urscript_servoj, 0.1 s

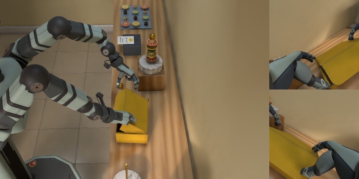R joints 144 -10 12 113 -3 16 33, 545 -37 146, 9 41 -91, 99 -14 4, 62, tips 13 2 105, 20 77 106, 5 77 105, -8 34 54. L joints 134 -12 -29 99 -53 2 19, 567 152 157, -9 -42 -90, -99 8 5, 73, tips 12 4 104, 20 -82 106, 5 -82 105, -8 -34 55. Torso joints 739. Base. Camera 542 -844 1219, 4 68 -74, 100 -6 0
servoj([2.5148, -0.1815, 0.2133, 1.9704, -0.0593, 0.2719, 0.5772]) # right
rq_move(57) # right
set_thumb([0.013, 0.002, 0.105]) # right
set_index([0.020, 0.077, 0.106]) # right
set_middle([0.005, 0.077, 0.105]) # right
set_ring([-0.008, 0.034, 0.054]) # right
servoj([2.3336, -0.2120, -0.5052, 1.7260, -0.9205, 0.0423, 0.3284]) # left
rq_move(23) # left
set_thumb([0.012, 0.004, 0.104]) # left
set_index([0.020, -0.082, 0.106]) # left
set_middle([0.005, -0.082, 0.105]) # left
set_ring([-0.008, -0.034, 0.055]) # left
set_torso([0.739])
set_base([0.000, 0.000, 0.0000])

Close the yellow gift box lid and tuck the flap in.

servoj([2.5135, -0.1808, 0.2132, 1.9699, -0.0599, 0.2705, 0.5775]) # right
rq_move(64) # right
set_index([0.020, 0.076, 0.106]) # right
set_middle([0.006, 0.074, 0.105]) # right
servoj([2.3456, -0.2421, -0.4871, 1.7376, -0.9071, 0.0433, 0.3554]) # left
set_index([0.020, -0.082, 0.105]) # left
set_base([0.000, 0.000, 0.0001])
